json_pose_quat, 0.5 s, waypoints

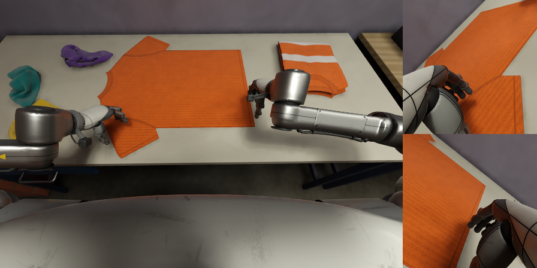R 518 -200 914, -1 0 -100, 100 1 -1, 83, tips 11 2 134, 25 101 135, 6 101 135, -11 100 131. L 412 309 901, 0 0 -100, -94 35 0, 81, tips 11 -3 134, 25 -100 135, 6 -101 135, -11 -100 131. Base. Head 0 62. Camera 118 1 1430, 47 0 -88, 0 -100 0
{"right": {"position": [0.518, -0.200, 0.914], "rotation": [0.002, -0.704, -0.710, 0.002], "gripper": 0.083, "thumb": [0.011, 0.002, 0.134], "index": [0.025, 0.101, 0.135], "middle": [0.006, 0.101, 0.135], "ring": [-0.011, 0.100, 0.131]}, "left": {"position": [0.412, 0.309, 0.901], "rotation": [0.001, -0.570, 0.822, -0.001], "gripper": 0.081, "thumb": [0.011, -0.003, 0.134], "index": [0.025, -0.100, 0.135], "middle": [0.006, -0.101, 0.135], "ring": [-0.011, -0.100, 0.131]}, "base": [0.000, 0.000, 0.000], "head": [-0.002, 1.083]}

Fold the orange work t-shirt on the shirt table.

{"right": {"position": [0.516, -0.198, 0.888], "rotation": [-0.001, -0.701, -0.713, -0.001], "gripper": 0.065, "thumb": [0.012, 0.012, 0.134], "index": [0.025, 0.091, 0.135], "middle": [0.006, 0.092, 0.135], "ring": [-0.011, 0.090, 0.131]}, "left": {"position": [0.396, 0.299, 0.880], "rotation": [0.000, -0.570, 0.822, -0.001], "gripper": 0.065, "thumb": [0.012, -0.011, 0.134], "index": [0.025, -0.090, 0.135], "middle": [0.006, -0.091, 0.135], "ring": [-0.011, -0.090, 0.131]}}
